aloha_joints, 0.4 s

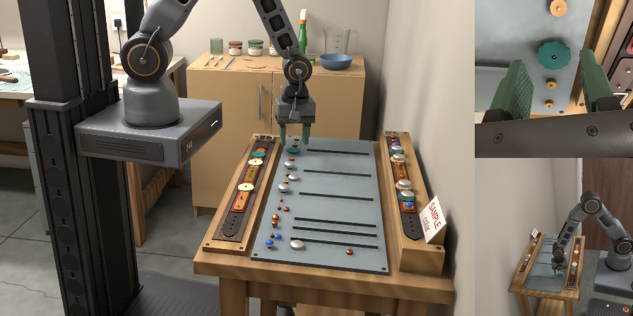R joints -18 29 125 0 26 -94, 407 112 42, 0 0 -100, -93 -37 0, 48. Torso joints 526. Base. Camera 654 -1089 528, -29 87 -41, 95 32 -1
[-0.314, 0.511, 2.178, -0.007, 0.452, -1.634, 0.51, 0.526, 0.000, 0.000, 0.000]

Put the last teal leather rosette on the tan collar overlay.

[-0.312, 0.544, 2.173, -0.003, 0.423, -1.640, 0.51, 0.526, 0.000, 0.000, 0.000]
